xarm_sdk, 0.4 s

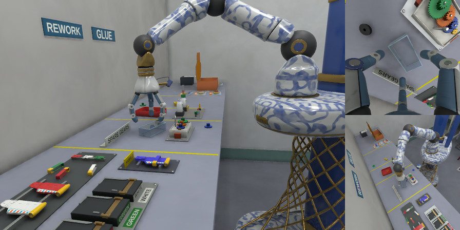R 578 -146 64, 0 0 -100, 37 93 0, 87, tips 0 -52 146, 44 26 146, -45 26 147. Base. Camera 746 699 282, -28 -93 -25, -95 30 -4
arm.set_servo_cartesian([578.1, -146.5, 63.5, 179.9, -0.1, 158.5])
arm.set_gripper_position(522)
arm.move_thumb(0.0, -51.8, 146.2)
arm.move_index(44.5, 25.7, 146.3)
arm.move_middle(-44.7, 25.9, 146.6)
base.move(0.0, 0.0, 0.0)

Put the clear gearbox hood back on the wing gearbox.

arm.set_servo_cartesian([578.3, -146.2, 58.3, 179.9, 0.2, 158.4])
arm.set_gripper_position(526)
arm.move_thumb(0.0, -51.5, 146.3)
arm.move_index(44.6, 25.8, 146.3)
arm.move_middle(-44.8, 25.9, 146.5)
